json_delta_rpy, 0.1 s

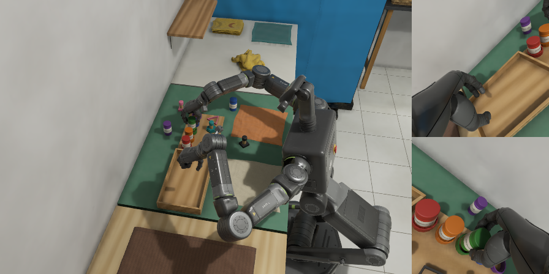R 636 -42 84, 0 0 -100, 98 19 0, 33, tips 16 21 124, 24 69 126, 6 67 125, -10 43 56, -22 42 51. L 479 291 171, 0 -1 -100, -100 0 0, 38, tips 15 -21 124, 24 -73 125, 6 -74 125, -10 -41 66, -22 -39 59. Base. Camera 33 1166 1327, 28 -65 -71, -92 -39 -1

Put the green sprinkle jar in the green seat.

{"right": {"position": {"x": -0.2, "y": -0.3, "z": -1.6}, "grip": 0.19}}
